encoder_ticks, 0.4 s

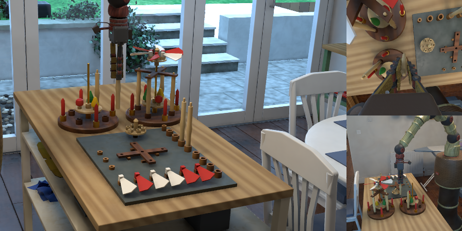R joints -12 37 26 72 0 44 29, 698 147 1014, 1 0 -100, -28 -96 0, 14. Torso joints 381. Base. Camera -308 -1543 1561, 56 75 -33, 81 -58 5
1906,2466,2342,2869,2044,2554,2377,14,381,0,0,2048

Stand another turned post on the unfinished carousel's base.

1858,2477,2358,2876,2046,2524,2362,10,381,0,0,2048
